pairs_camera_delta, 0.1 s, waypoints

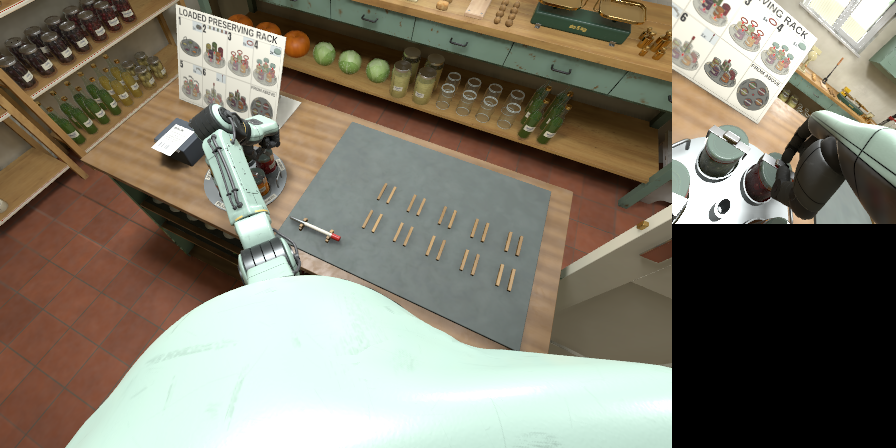R -215 -217 938, 2 45 89, 51 -77 37, 0, tips 23 42 128, 25 68 131, 8 54 76, -13 51 67. Head -17 60. Camera 796, 0 -50 -87

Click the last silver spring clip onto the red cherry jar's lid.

position x=+0 y=+4 z=+7 rotation rx=+0.1 ry=+0.0 rz=+0.0 grip=+1 thumb thumb_x=+1 thumb_y=+6 thumb_z=-2 index index_x=+1 index_y=-5 index_z=-3 middle middle_x=+0 middle_y=+0 middle_z=+0 ring ring_x=+0 ring_y=+0 ring_z=+0 | head pan=+0.5 tilt=+0.0
